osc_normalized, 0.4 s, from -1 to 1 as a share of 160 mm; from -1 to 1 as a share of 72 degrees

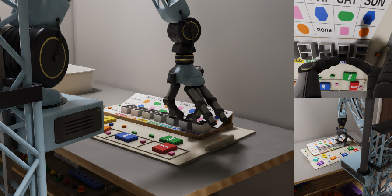R 572 -93 852, 0 -4 -100, -9 -100 4, 15, tips 0 -20 158, 30 124 157, 0 18 160, -30 124 158. Camera -504 -773 1199, 77 60 -22, 61 -79 0

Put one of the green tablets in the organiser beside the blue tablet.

[-0.309, 0.296, -0.001, -0.026, 0.028, 0.072, 0.75, 0.000, 0.000, 0.000, 0.000, 0.000, 0.000, 0.000, 0.000, 0.000, 0.000, 0.000, 0.000]
